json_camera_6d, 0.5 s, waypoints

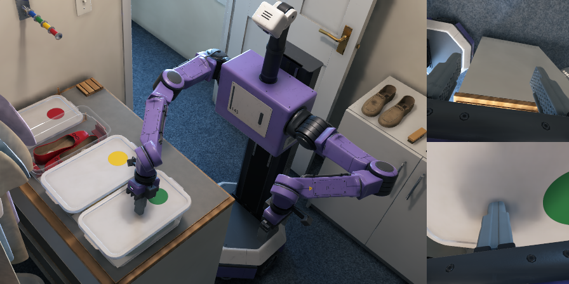R -241 220 1508, -21 84 49, 66 -25 71, 0. L 185 276 1464, -11 69 72, -71 45 -54, 94. Base. Camera 2204, 11 -69 -72
{"right": {"position": [-0.241, 0.220, 1.508], "rotation": [-0.723, -0.475, 0.502, 0.657, -0.248, 0.712], "gripper": 0.000}, "left": {"position": [0.185, 0.276, 1.464], "rotation": [0.699, 0.568, -0.435, -0.707, 0.455, -0.542], "gripper": 0.094}, "base": [0.000, 0.000, 0.000]}

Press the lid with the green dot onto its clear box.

{"right": {"position": [-0.243, 0.235, 1.523], "rotation": [-0.722, -0.472, 0.505, 0.659, -0.248, 0.710], "gripper": 0.000}, "left": {"position": [0.184, 0.277, 1.464], "rotation": [0.699, 0.568, -0.435, -0.707, 0.456, -0.541], "gripper": 0.094}, "base": [0.000, 0.000, 0.000]}
